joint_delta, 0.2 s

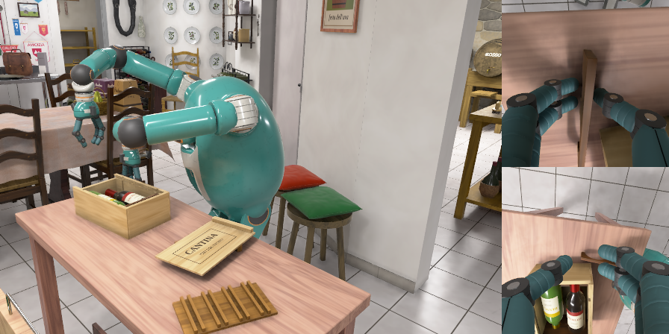R joints 119 57 -93 100 -68 81 34, 459 -123 1038, -1 -1 -100, -86 -51 1, 28, tips 0 -23 146, 12 22 146, -12 22 147. L joints 96 16 -82 99 -98 88 -153, 329 -76 859, 2 10 -99, -25 96 9, 15, tips 0 16 145, 12 -15 147, -12 -16 147. Torso joints 468. Base. Camera 576 1388 1441, -43 -84 -33, -90 44 3

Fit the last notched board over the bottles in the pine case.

R500500500500500500500501t500500500i500500500m500500500 L498511507513499493496501t500500500i500499500m500500500 B500500500
